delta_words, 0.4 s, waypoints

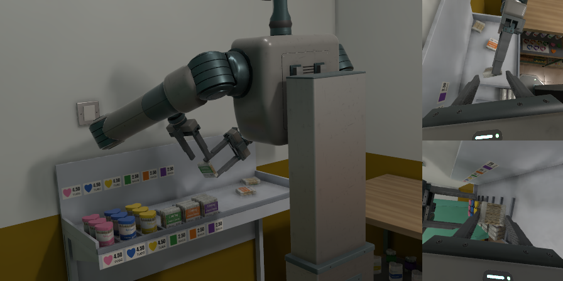R -22 472 1914, -76 53 -38, 44 85 31, 74. L -68 420 1894, 40 87 29, 75 -13 -65, 78. Base. Camera 630, -1 19 98, 100 5 0

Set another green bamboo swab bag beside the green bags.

R right 0 close 3 L right 16 down 35 away 12 tipaway 0 B500500500
